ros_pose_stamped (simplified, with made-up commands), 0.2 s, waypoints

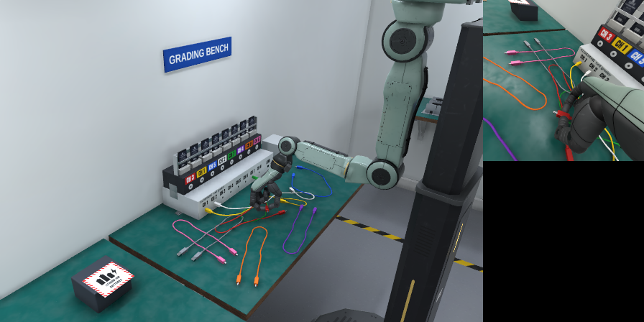R 425 139 42, -31 6 -95, 81 54 -24, 0, tips 23 41 127, 26 66 130, 8 54 75, -14 52 67. Base. Camera -300 1133 860, 58 -68 -45, -75 -66 2
pose: {position: {x: 0.4251, y: 0.1387, z: 0.0416}, orientation: {x: -0.476, y: -0.864, z: 0.052, w: 0.153}}
gripper: {position: 0.0000}
thumb: {thumb_x: 0.0226, thumb_y: 0.0414, thumb_z: 0.1270}
index: {index_x: 0.0257, index_y: 0.0665, index_z: 0.1303}
middle: {middle_x: 0.0084, middle_y: 0.0537, middle_z: 0.0753}
ring: {ring_x: -0.0136, ring_y: 0.0517, ring_z: 0.0670}
base: {forward: 0.0000, left: 0.0000, turn_left: 0.000}

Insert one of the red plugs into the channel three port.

pose: {position: {x: 0.4393, y: 0.1421, z: 0.0449}, orientation: {x: -0.586, y: -0.789, z: 0.059, w: 0.176}}
gripper: {position: 0.0005}
thumb: {thumb_x: 0.0246, thumb_y: 0.0544, thumb_z: 0.1220}
index: {index_x: 0.0277, index_y: 0.0525, index_z: 0.1223}
middle: {middle_x: 0.0084, middle_y: 0.0531, middle_z: 0.0756}
ring: {ring_x: -0.0136, ring_y: 0.0524, ring_z: 0.0664}
base: {forward: 0.0002, left: 0.0000, turn_left: 0.000}
